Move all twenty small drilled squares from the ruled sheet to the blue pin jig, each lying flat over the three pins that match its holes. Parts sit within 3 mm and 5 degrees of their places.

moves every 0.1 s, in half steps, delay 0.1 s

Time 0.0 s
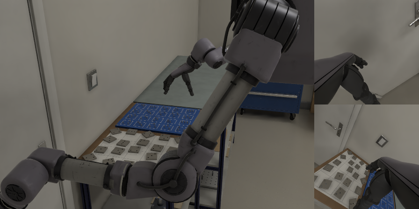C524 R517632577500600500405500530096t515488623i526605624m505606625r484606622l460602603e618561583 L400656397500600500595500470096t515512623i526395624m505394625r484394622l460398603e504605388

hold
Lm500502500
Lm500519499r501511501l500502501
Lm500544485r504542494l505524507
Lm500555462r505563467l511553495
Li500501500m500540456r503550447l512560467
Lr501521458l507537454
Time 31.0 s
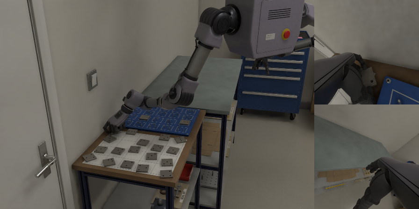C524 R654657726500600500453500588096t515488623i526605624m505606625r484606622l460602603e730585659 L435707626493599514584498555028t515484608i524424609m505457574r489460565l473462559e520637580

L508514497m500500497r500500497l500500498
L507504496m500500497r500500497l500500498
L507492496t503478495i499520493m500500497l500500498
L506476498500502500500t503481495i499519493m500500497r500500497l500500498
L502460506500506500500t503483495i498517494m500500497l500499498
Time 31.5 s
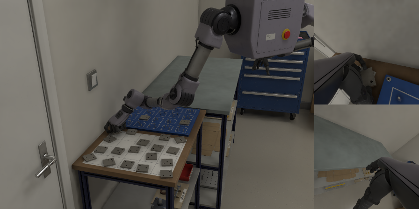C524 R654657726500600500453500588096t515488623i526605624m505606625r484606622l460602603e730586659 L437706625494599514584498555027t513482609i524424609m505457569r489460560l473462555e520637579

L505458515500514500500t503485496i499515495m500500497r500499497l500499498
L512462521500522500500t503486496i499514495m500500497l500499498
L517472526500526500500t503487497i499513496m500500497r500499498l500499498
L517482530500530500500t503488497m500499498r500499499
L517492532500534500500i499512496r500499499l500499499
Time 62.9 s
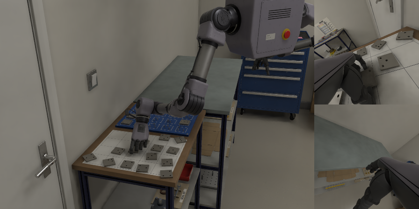C524 R654657726500600500453500588096t515488623i526605624m505606625r484606622l460602603e730585659 L464707578485599503506498600030t515485608i524422610m505457574r489460566l473462559e527632547

Lt501491500i499510498m500500499r500500499l500500499
Lt502481497i499518495m500500497r500500497l500500497
L506518500496500499500t502473493i498523491
L507516502t502475494i498521492m500500497r500500497l500500498
L509506501t503475492m500500497r500500497l500500498
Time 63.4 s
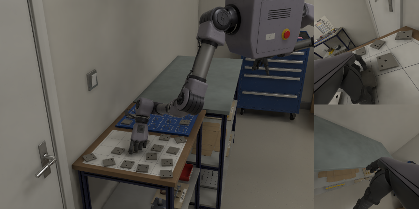C524 R654658726500600500453500588096t515488623i526605624m505606625r484606622l460602603e730586659 L464707578485599505507496600027t514484609i523426609m505457571r489460563l473462556e527631546

L509494501t503478494i499519493m500500497l500500498
L506476506496502499500t502482495i499516494m500500497r500500497l500500498
L499460515496508501500t503486496i499514494m500500497l500499498
L494458532498516501500t503488497i499512496m500500497r500499497l500499498
L498464549500522500500t503490497i499510496m500500497l500499498
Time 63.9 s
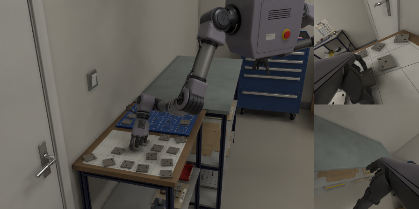C524 R654657726500600500453500588096t515488623i526605624m505606625r484606622l460602603e730585659 L464701581485599504511498599027t514483609i523425610m505457566r489460559l473462553e526631546

L497474566500530500500t502491497i499509497m500499498r500499498l500499498
L496482575500534500500t502492498i500508498r500499499
L496492580500536500500i500507498m500499499r500499499l500499499
L496498580501538502500t502492498m500499499r500499499
L498500579501538502500r500499499
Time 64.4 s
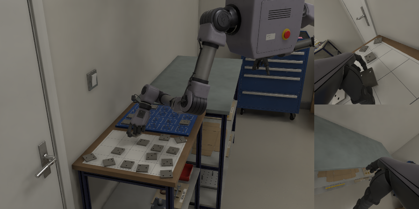C524 R654657726500600500453500588096t515488623i526605624m505606625r484606622l460602603e730586659 L464696600487599508540498592028t515483609i523425609m505456563r488458556l472460551e531636555

L498500579500536500500t501493498
L495500578500536500500
L493500578501536502500
L496500580501536502500
L496498582503538501500
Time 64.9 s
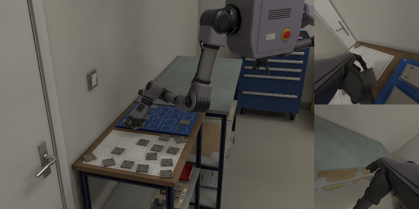C524 R654657726500600500453500588096t515488623i526605624m505606625r484606622l460602603e730586659 L463696622490599512569498572028t515483609i523425609m505455563r488457556l472460551e537641570

L496498580502538499500
L497500577500536500500
L496500580501536502500
L496500580503536501500
L495498578502536499500
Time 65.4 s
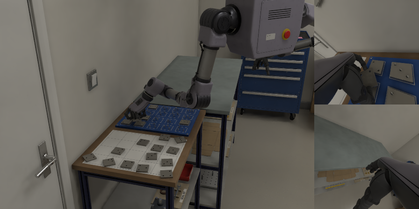C524 R654657726500600500453500588096t515488623i526605624m505606625r484606622l460602603e730586659 L462696644495599514590498544028t515483609i523425609m505455563r488457556l472460551e539643583

L495498578502536499500
L496498580502536499500
L496500580500538500500
L496500580500538500500
L495498578503536501500
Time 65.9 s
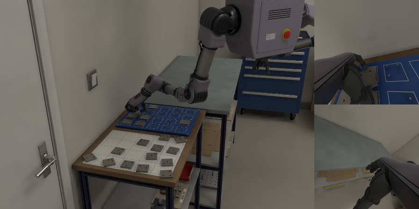C524 R654657726500600500453500588096t515488623i526605624m505606625r484606622l460602603e730586659 L461696666501599515599498510028t515483609i523425609m505455563r488457556l472460551e537641596

L496498569503532501500
L497502560502526499500
L498506543500518500500
L498508526500512500500
L499508511502506499500
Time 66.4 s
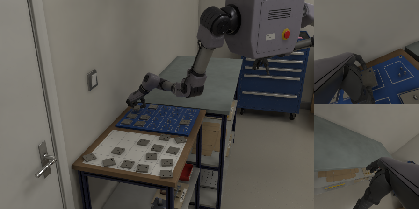C524 R654657727500600500453500588096t515488623i526605624m505606625r484606622l460602603e730586659 L461697682504599514599498485028t515483609i523425609m505455563r488457556l472460551e534638608

L499504504502502499500
hold
hold
hold
hold
L498500501496500495500
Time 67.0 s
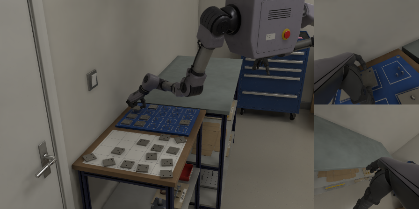C524 R654657726500600500453500588096t515488623i526605624m505606625r484606622l460602603e730585659 L461698683505599515599498484028t515483609i523425609m505455563r488457556l472460551e534637609

L495504504492500484500
L493504504492500482500
L496502501
L502506499
L502508499
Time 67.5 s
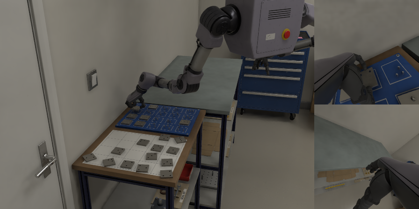C524 R654657726500600500453500588096t515488623i526605624m505606625r484606622l460602603e730585659 L461699683514598510598488484028t515483609i523425609m505455563r488457556l472460551e530635612

L498508501500500500500
L498508501
L500508500
L500508500
L500510500
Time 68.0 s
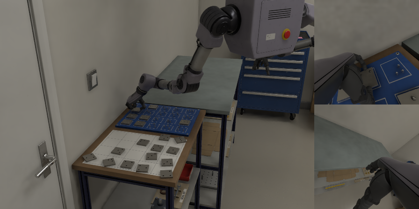C524 R654657726500600500453500588096t515488623i526605624m505606625r484606622l460602603e730585659 L461702684514598510598488484028t515483609i523425609m505455563r488457556l472460551e530634613

L500510500
L500506500
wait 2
Lt501496499i500503499
L499496498t500500501i500501500
L499492498501500504500t500501500i500499500
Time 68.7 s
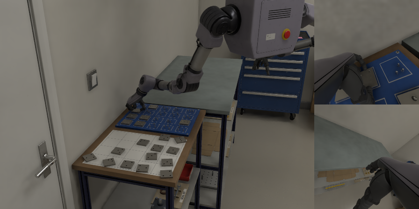C524 R654657726500600500453500588096t515488623i526605624m505606625r484606622l460602603e730585659 L461703684514598510598488484028t515484609i523425609m505455563r488457556l472460551e530634614

L502488499503500508500
L502484499506500511500t500501499i500498500
L502478499507500514500t500504502i500496503m500501504r500501504l500501503
L497476492506498511500t500505505i500494507m500501506r500501505l501502505
L494478481503496503500t501503505m500500506r500501505l501502506
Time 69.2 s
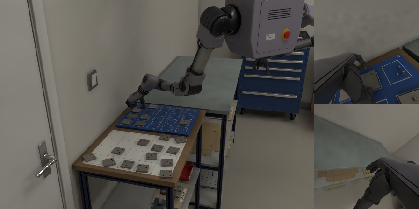C524 R654657726500600500453500588096t515488623i526605624m505606625r484606622l460602603e730585659 L460699683505599514599497484033t515487610i524422612m505456565r488458558l472461553e533636610

L483486457500492500500t501502504m500500506r500501505l500501505
L475494434500488500500m500500505r500501505
L469500416500482500500m500501504r500501504l500500502
L465500404500480500500
L462500397500478500500m500500501
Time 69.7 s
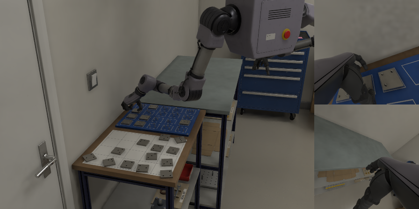C524 R654657727500600500453500588096t515488623i526605624m505606625r484606622l460602603e730585659 L454696667503599516600498495037t515490615i524418616m505457573r489460565l473462559e531639598

L462500397500478500500
L461500399498480501500
L461500399498480501500
L462500397500478500500
L462500397500478500500
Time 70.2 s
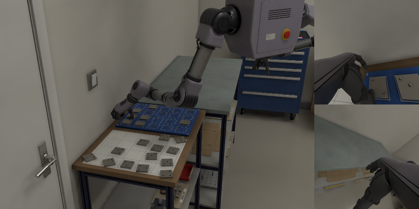C524 R654657726500600500453500588096t515488623i526605624m505606625r484606622l460602603e730585659 L443696639499599516599498515037t515490615i524418616m505456574r489460566l473462559e524638577

L462500397499478498500
L461500399500478500500
L461500399500478500500
L462500397500478500500
L462500397498480501500
